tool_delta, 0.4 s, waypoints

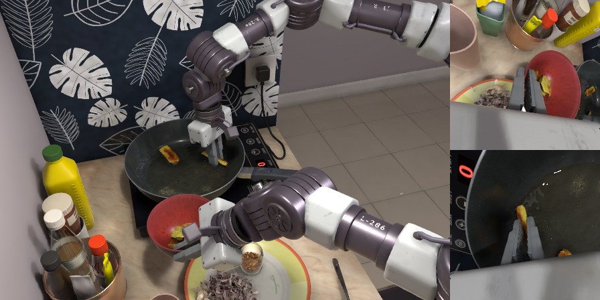R -31 705 766, 9 99 -7, -59 0 -81, 10. L -99 639 448, -72 68 13, -9 -27 96, 6. Camera 761, -1 65 76, 100 1 0

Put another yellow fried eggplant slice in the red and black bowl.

R501501495500500500498 L500500500500500500494
